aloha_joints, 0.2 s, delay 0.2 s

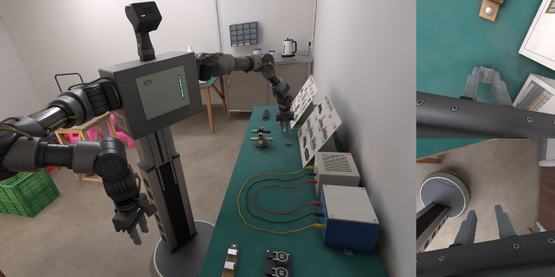R joints 97 51 -115 124 -71 -7 -54, 414 -332 217, 0 0 -100, 56 -83 0, 33. L joints 53 82 -138 58 -6 27 41, 150 801 31, 0 1 -100, 78 62 1, 21. Torso joints 876. Base. Camera 979 -441 780, -72 52 -46, 64 76 -13
[0.927, 1.433, -2.401, 1.009, -0.111, 0.468, 0.720, 0.19, 1.694, 0.891, -2.007, 2.162, -1.240, -0.122, -0.936, 0.30, 0.876, 0.000, 0.000, 0.000]

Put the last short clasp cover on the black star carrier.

[1.268, 1.703, -2.165, 1.244, -0.708, 0.294, 0.681, 0.00, 1.694, 0.890, -2.007, 2.161, -1.240, -0.121, -0.936, 0.30, 0.876, 0.000, 0.000, 0.000]
